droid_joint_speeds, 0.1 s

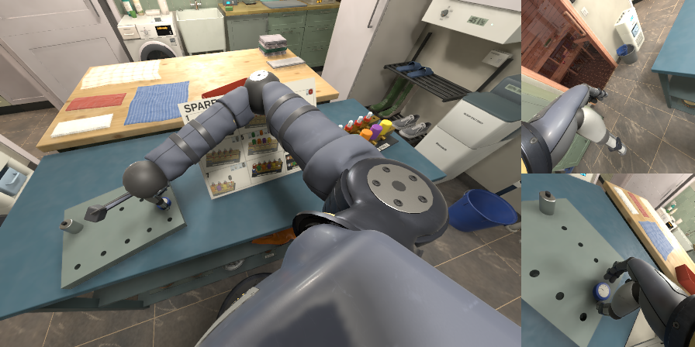R joints 89 24 -102 114 47 -82 97, 499 -23 56, -1 0 -100, 100 0 -1, 47, tips 15 16 124, 23 78 125, 7 78 125, -10 40 65, -21 39 59. L joints 58 134 -56 123 96 -53 30, 297 557 239, 0 0 -100, -88 -48 0, 96, tips 15 12 123, 21 -106 124, 4 -106 125, -13 -107 122, -28 -104 102. Torso joints 681. Base. Head -45 52. Camera 102 -54 524, 43 -43 -79, -71 -70 0

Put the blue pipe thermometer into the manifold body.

[0.08, 0.50, -0.18, -0.05, 0.31, 1.56, -1.99, 0.51, 0.000, 0.000, 0.000, 0.000, 0.000, 0.000, 0.000, 0.000, 0.000, 0.000, 0.000, 0.000, 0.000, 0.000, 0.000, 0.00, 0.00, -0.05, 0.05, -0.07, 0.05, 0.06, 0.00, 0.000, 0.000, 0.000, 0.000, 0.000, 0.000, 0.000, 0.000, 0.000, 0.000, 0.000, 0.000, 0.000, 0.000, 0.000, 0.022, 0.000, 0.000, 0.00, 0.00, 0.00]
